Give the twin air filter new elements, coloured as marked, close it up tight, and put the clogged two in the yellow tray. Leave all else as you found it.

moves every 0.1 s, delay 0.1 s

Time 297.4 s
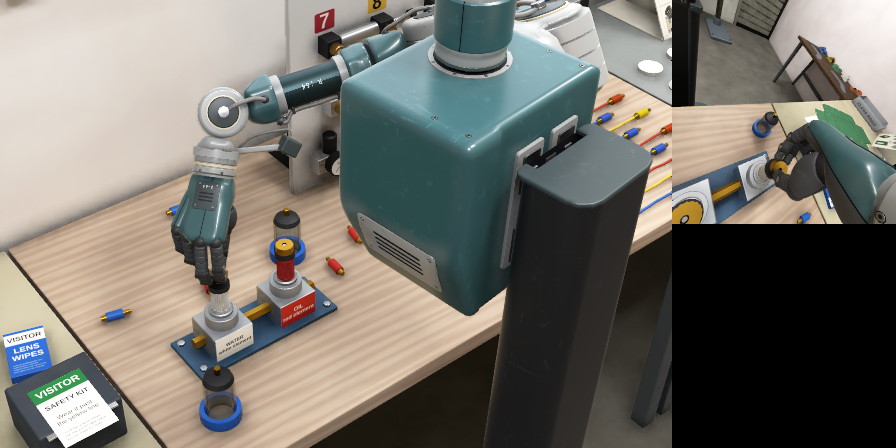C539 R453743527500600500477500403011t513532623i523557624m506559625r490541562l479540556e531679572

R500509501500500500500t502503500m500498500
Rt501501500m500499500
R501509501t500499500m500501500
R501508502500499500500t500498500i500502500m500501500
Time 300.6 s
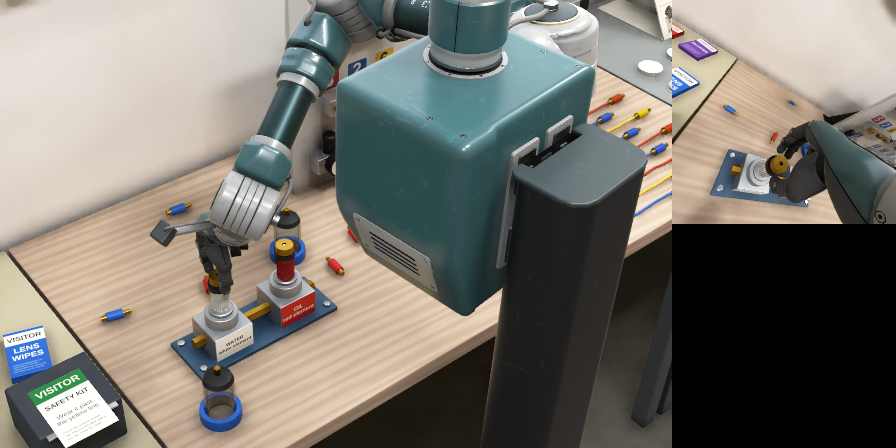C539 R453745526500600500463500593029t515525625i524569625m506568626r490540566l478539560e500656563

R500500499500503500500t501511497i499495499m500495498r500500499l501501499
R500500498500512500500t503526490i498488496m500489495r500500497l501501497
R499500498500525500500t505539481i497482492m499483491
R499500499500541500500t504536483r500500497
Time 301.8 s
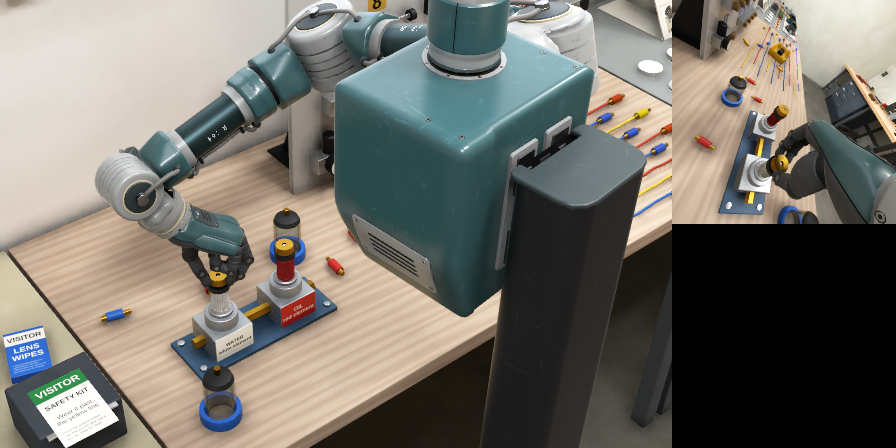C539 R453745526500600500597500524016t514531624i524564625m506562625r491540558l479540553e494668553

R501500502501561500500t504523491r499501499
R502500502501562500500t504523492i498489496m499489496
R502500502500562500500t504522492r499501499
R502500501500562501500t505523492r500502499
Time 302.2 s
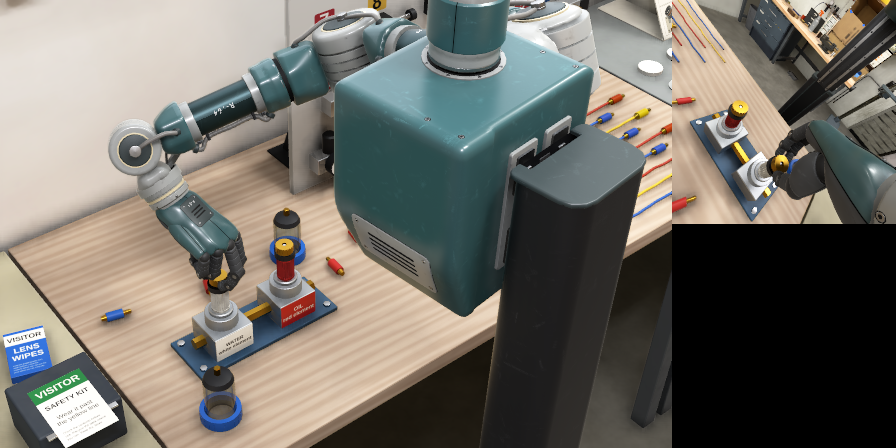C539 R453745527500600500581500441017t514531624i524563625m506562625r490541557l478541551e502674558

R503500501501562501500e551516524
R503500500501562500500t505525491i498487496m500488495
R503500500500560500500
R503500500500549500500t505526490
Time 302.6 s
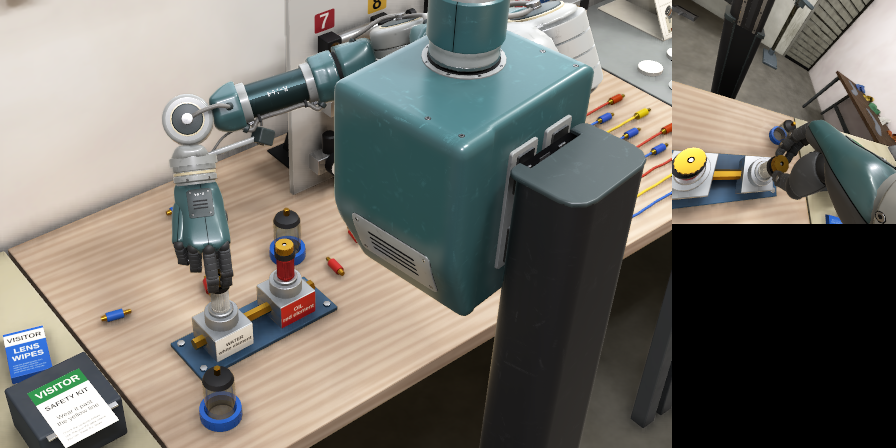C539 R453745527500600500508500400017t514531624i524564625m506562625r490543556l478542551e521680567

R503500500500536501500
R502500499500520501500
R502500499500508500500t505524491
hold
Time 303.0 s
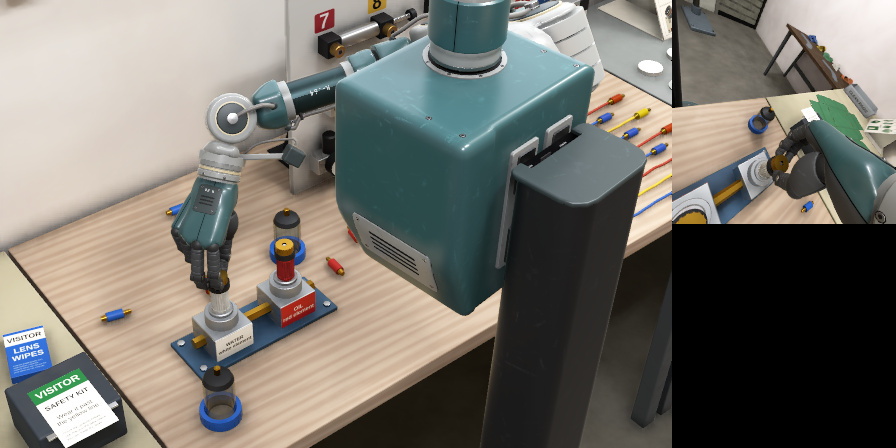C539 R453745527500600500465500406017t514532624i524564625m506563625r490543556l478542551e535681572

hold
R502500498t504518494i498490497m500491496
Rt501506498i499497499m500497499
Rt500499500i500501500m500501500
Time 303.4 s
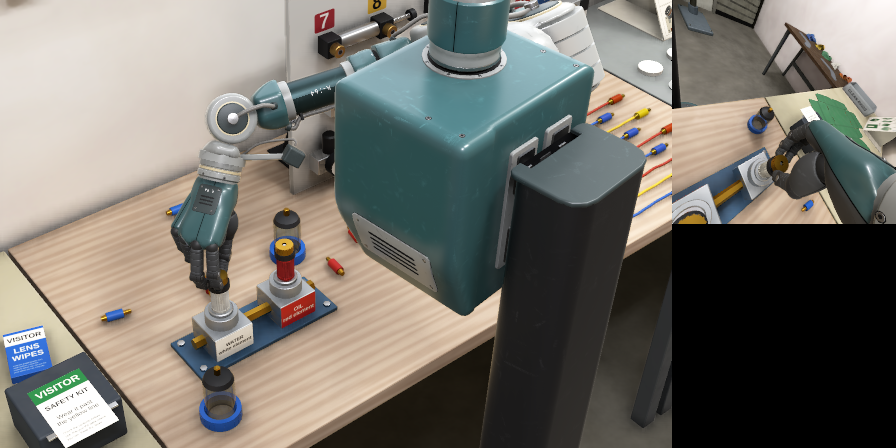C539 R453745527500600500465500406017t514531624i524564625m506563625r490543556l478542551e535681572

R501500498500498500500t500499500i500501500m500501500
R501500498500489500500t500498500i500502500m500502500
R501500498500476500500t500498500i500502500m500502500
R500500499501460500500t501494500i500505500m500505500r500499501l500499501
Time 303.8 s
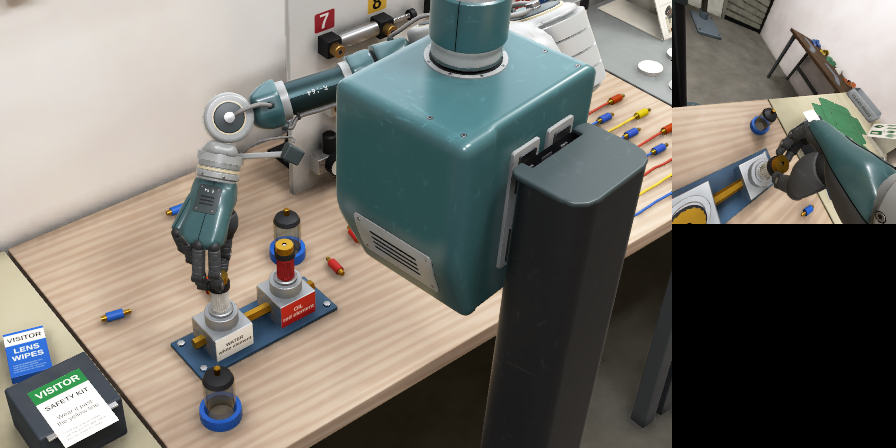C539 R453745527500600499474499403022t514529624i524566626m506565625r490543556l478542551e534681571

R499500499501449500500t501491500i500507500m500510500r500499502l500499504
R499500499500443500500m501510500r500498506l500499503
R499499499500442500500i500503500m501505500r500499504l501499506
R500499498500442500500t500499500m501500500r500497504
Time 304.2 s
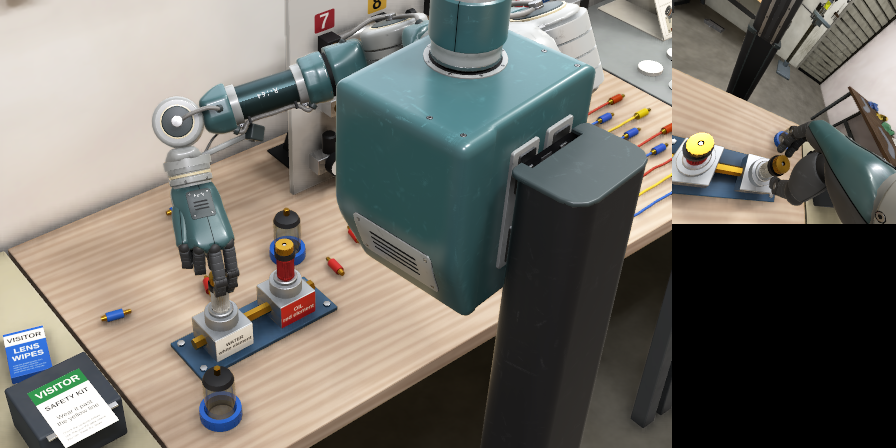C539 R453745527500600499544500410038t515521624i524573626m506575625r490541560l478540554e518679566

R500499498501442500500m500498500r500498503
R500499499501442500500r500499503l500500502
R499499499501442500500r500500502
R500500498501442499500e473477485
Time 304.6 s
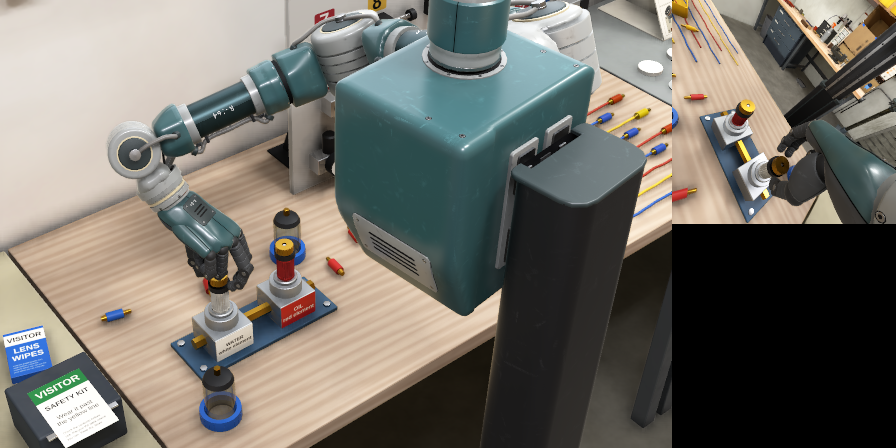C539 R453745527500600499596500470038t515520624i524573626m506574625r490539564l479540559e502674557

R500500498501442499500r500501501l500499501
R500499499500442500500r500501501
R501500498500442500500r500501501
R501500498500442500500r500500501
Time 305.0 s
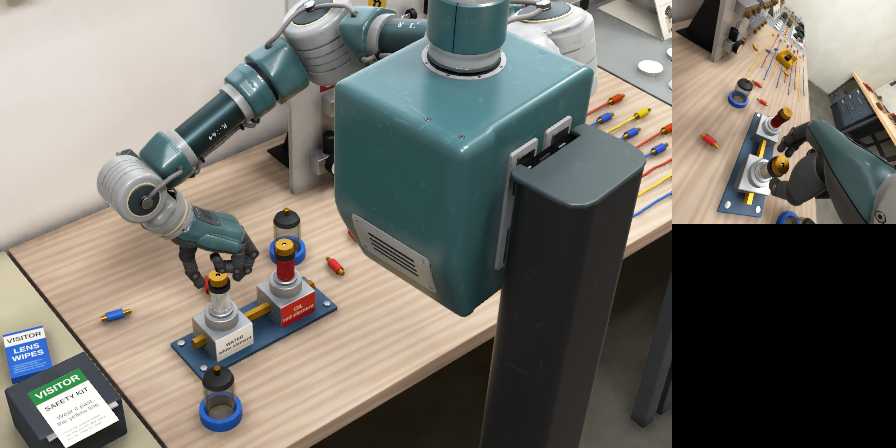C539 R453745527500600500587500550038t515520624i524573626m506574625r490540565l478539560e493666553

R501500498500442500500
R501499499500443499500e503479510
R501500499500443499500e511486516
R501500499499443500500e525502524
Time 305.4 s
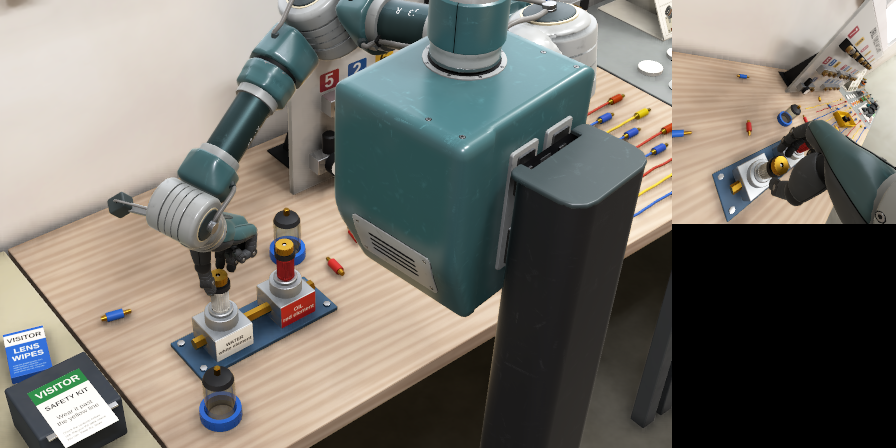C539 R453745526500600500522500598038t515520624i524573626m506574625r490540566l478539560e492657555

R501500499499444500500e531502528
R502499499500454500500e530502525
R501499498500466501500
R500500498500482501500
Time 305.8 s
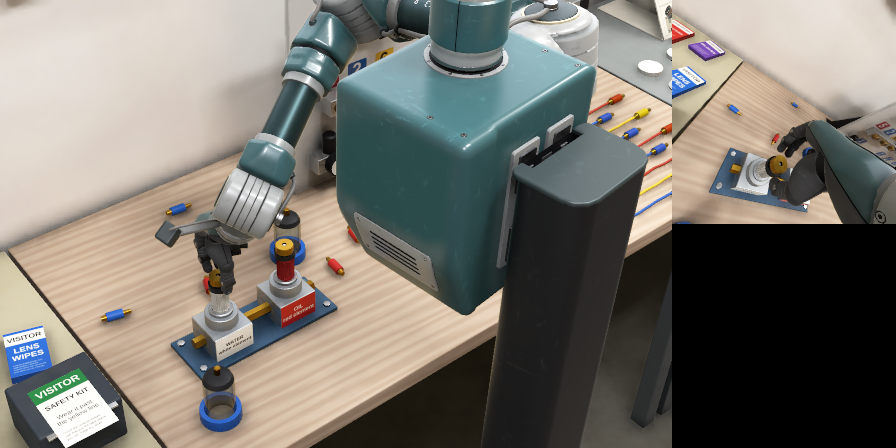C539 R454745527501600500452500588038t515520624i524573626m506574625r490540566l478539560e502657564

Re505499504
hold
hold
R501500499500500500500t500502500i500497500m500497500
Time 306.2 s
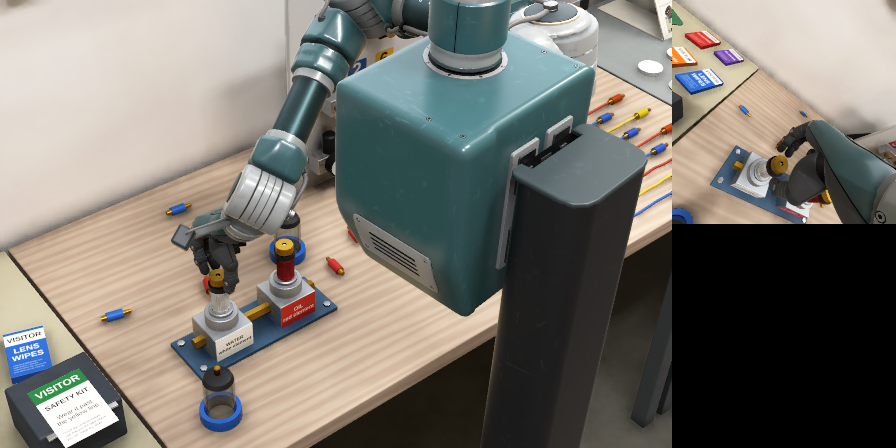C539 R453745527500600500444500583038t515520624i524573626m506574625r490540566l478539560e505656567

Rt500508500i500491500m500491500
Rt500512500i500487500m500488500
R499499498t500511500i500494500m500489500
Rt500504500m500494500
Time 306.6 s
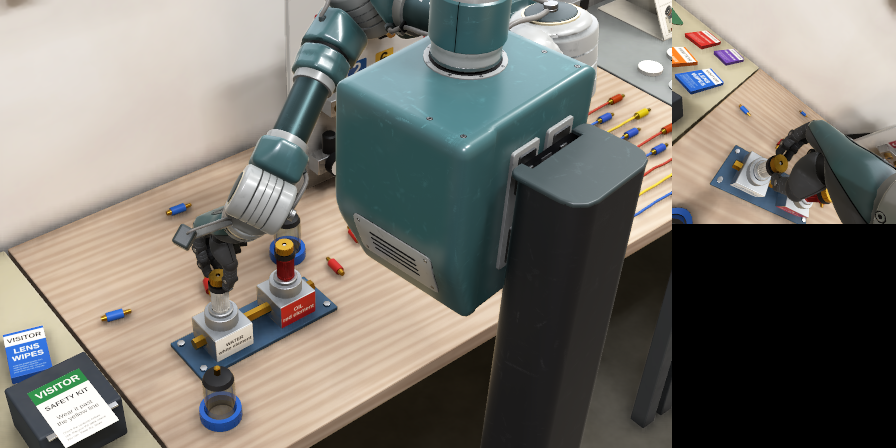C539 R453745527500600500443500582021t515528624i524565626m506564626r490540566l478539560e505656567

R500500498500502500500t501505498i499494498m500497498
R500500498500512500500t503520493i498486496m499490495r500501498l501501498
R500500498500524500500t503524491i498484495m499488494r500500497
R499500498500540500500l501501497
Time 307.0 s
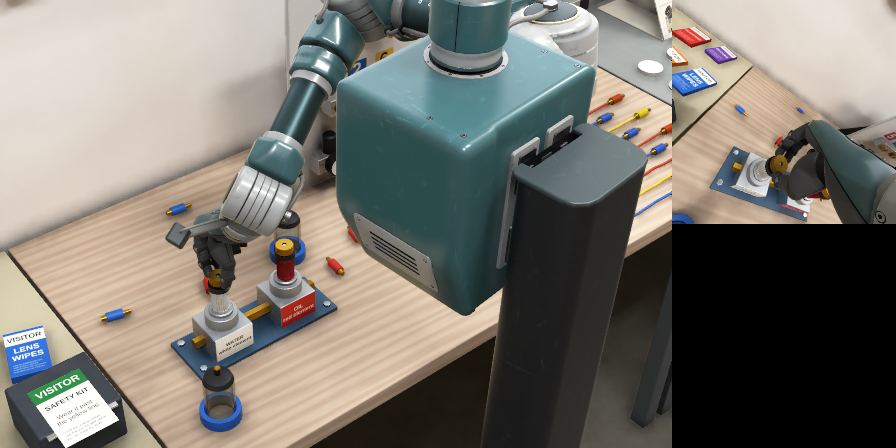C539 R453745527500600500453500588017t515530624i524564626m506562625r490540565l479539559e505657566

R499499498500552500500t503526491i498485495m500488495r500500497l501500497
R499499499501559500500t504528489i497484494m500487494r500500497
R499500499501560499500t505530488i497483494m500486494l500500498e482512478
R499500500501560499500r500500497l500500498e478494481
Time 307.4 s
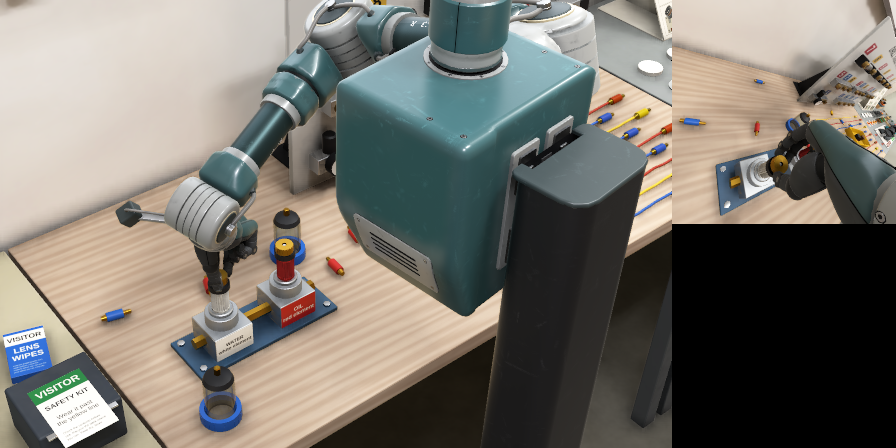C539 R453745526500600500523500597016t513531624i525562625m506561625r491540561l479540556e500668559

R499499500501560500500t506527489i497484494m500488494l500500498e480485486
R499499501501561501500t506525490i496486495m500489495r499501497l500500498
R499499501500561501500t506523491l500501498
R499499502500560500500t506521492i496487496m499489495l500501498
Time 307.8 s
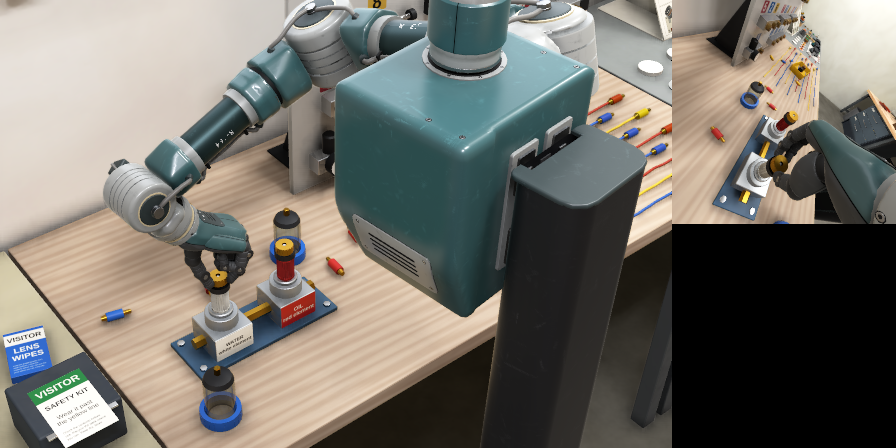C539 R453745526500600500588500547016t513531624i525562625m507562625r490540558l479540553e493667553

R499500502500560500500t506521493i497487496r500501499
R500500501501560500500l500501499
R501499502501560501500
R501500502500560501500t504522492i498486495m500490496r500501499l500501499
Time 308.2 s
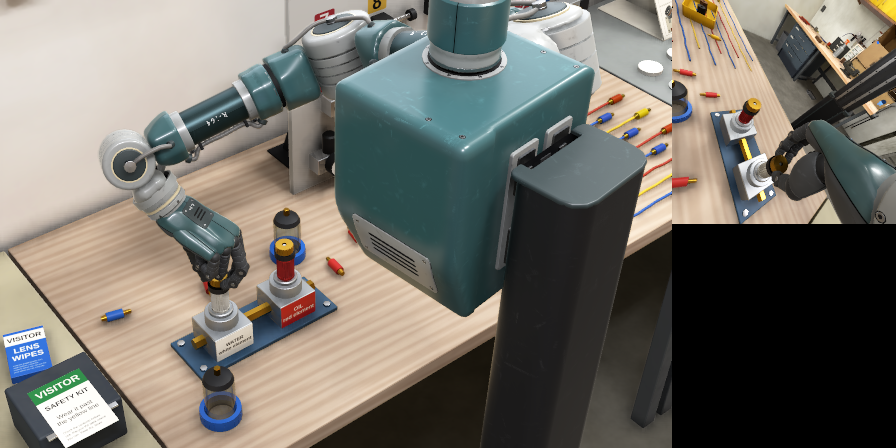C539 R453745526501600500594499465017t516530624i524563626m506561625r490541557l478541552e499673555

R501500502500561501500
R502500502500561500500t503523492r500501499e545508526
R502500501501559500500t503525491i498485495r499501499
R502500501501549500500
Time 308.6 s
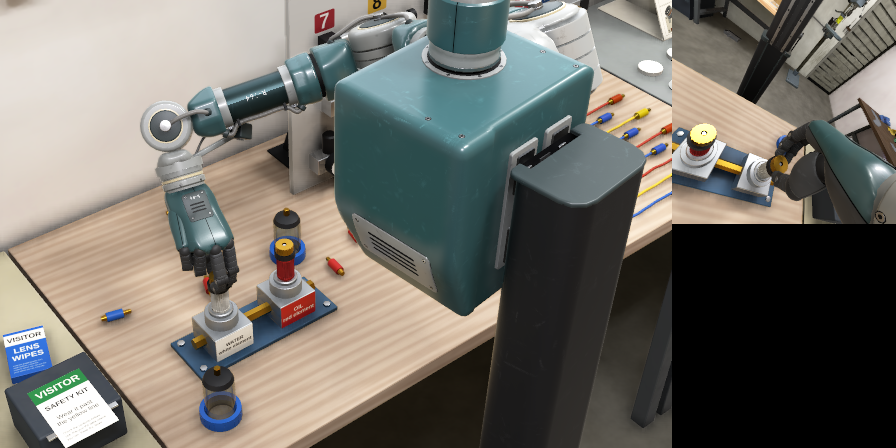C539 R453745527501600500536499407017t515530624i524563626m506561625r490542556l478542551e514678564

R502500500500536501500
R502500500500520501500
Rt506523492i496487495
hold
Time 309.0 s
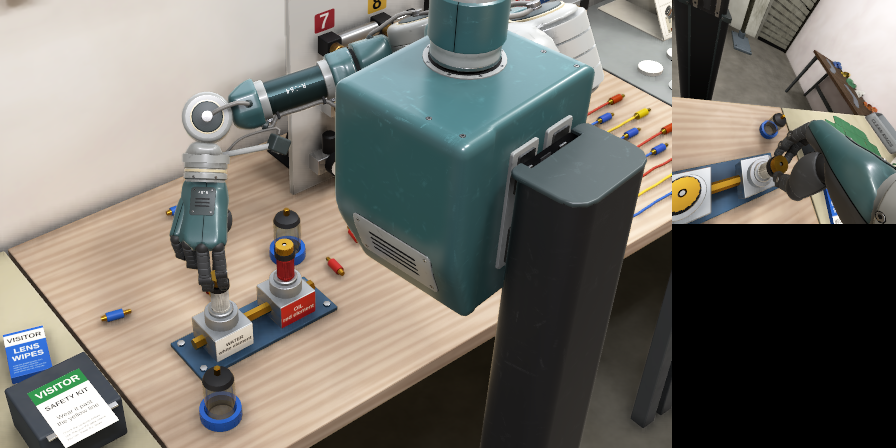C539 R453745527500600499493499400016t513531624i525562626m506562625r489543556l478542551e527679570

hold
Rt502512497i499493498m500495498
Rt499500500i501499500m500500501
Rt499499500i501500500m500501500
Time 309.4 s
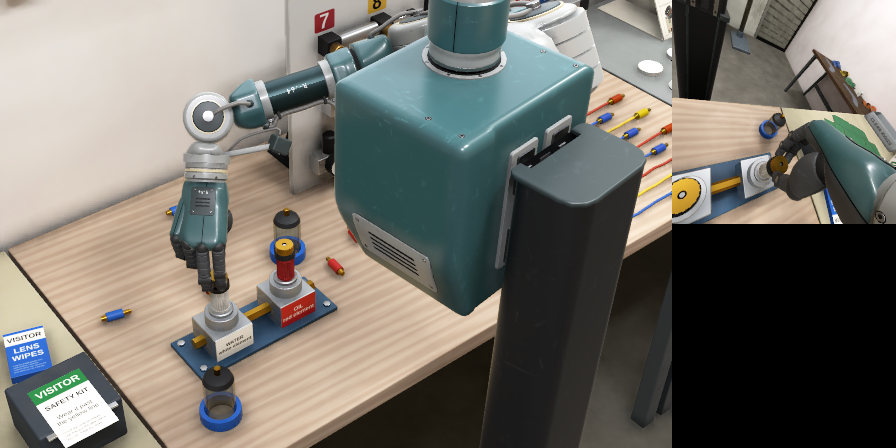C539 R453745527500600499493499400018t514530624i524563626m506562625r489543556l478542551e528680570

R502500500501498500500t499499500i501501500m500502500
R502500500501489500500t500499499i500502499m500502499
R501500500501476500500t500498500i500503500m500503500
R500500499500460501500t501492500i500508500m500509500r500499504l500499503
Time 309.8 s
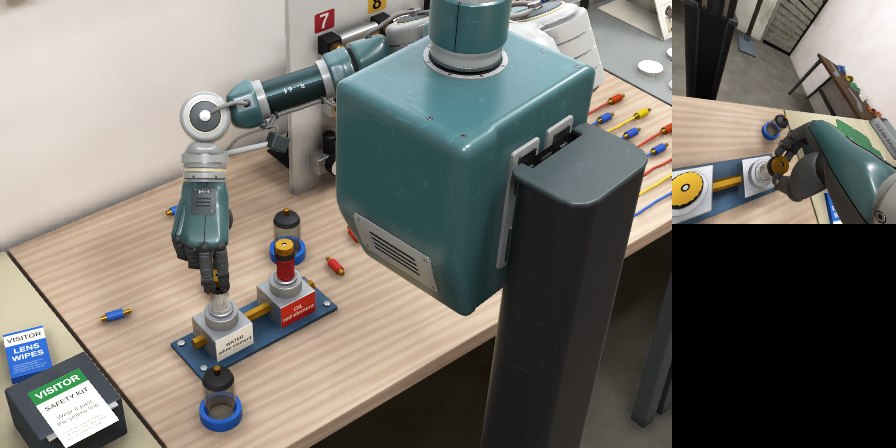C539 R453745527500600500502500400022t513528624i525565625m506565626r489543556l478542551e527679570

R499500499500449500500t502492500i500508500m500511499
R499500499500444500500t502494500m500508499r500498507l501498506
R499500499501442500500i499503500m500502500r500499504l501499503
R500499499501442500500i499501500l500500503
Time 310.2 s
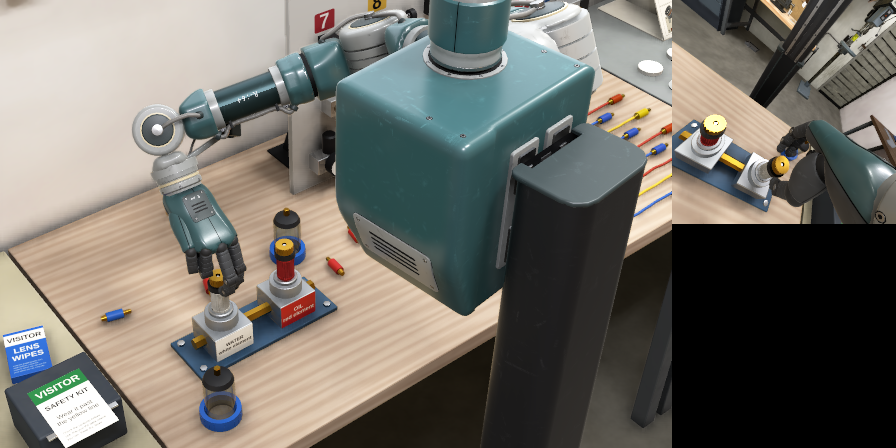C539 R453745527500600499567499425039t514520624i525573625m506575625r490541561l478540555e511677563

R500499499500442500500r500500502l500500502
R500500499500442500500
R500500499501443500500r500500502
R500499498501443500500r500500502l501500501
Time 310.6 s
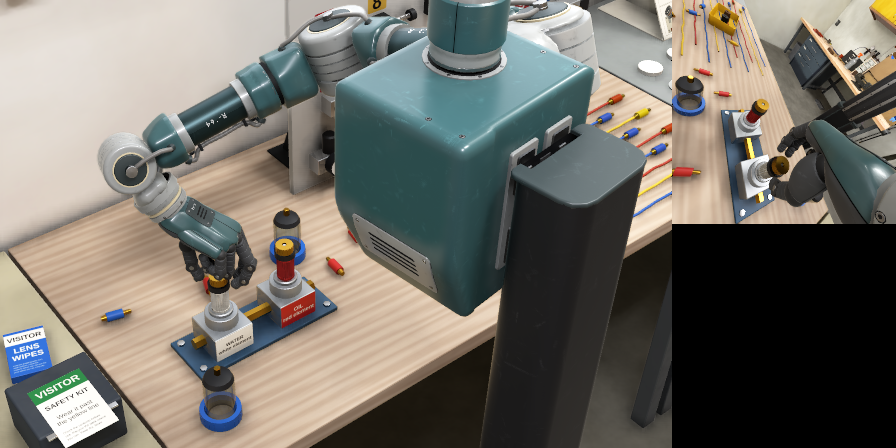C539 R453745527500600499599500488039t515520624i524574625m506574625r490541563l478540558e498672555

R501499498500443500500
R501499498500443500500r500500502
R501500499500443500500l500499501
R501500499500443499500
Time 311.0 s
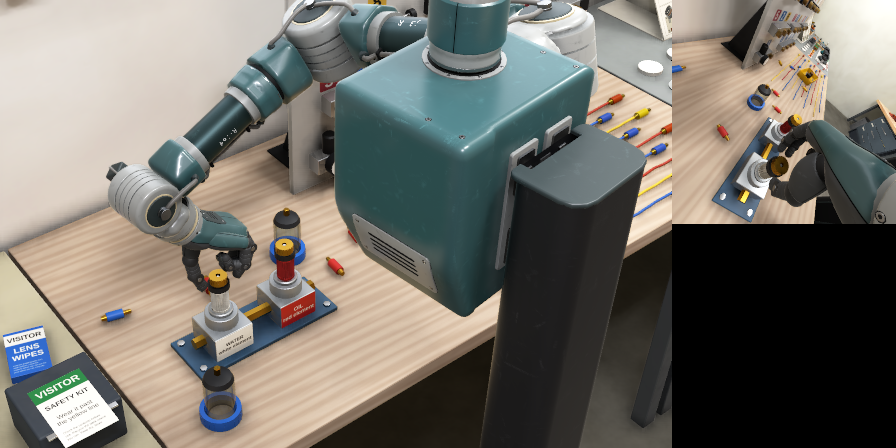C539 R453745526499600500570500571039t515520624i524574625m506574625r490541566l479540559e493665553

R501500499500443499500
R501500499500443500500e510484515
R501500498499445500500l501500500e522495523
R502499498499455500500e525503522
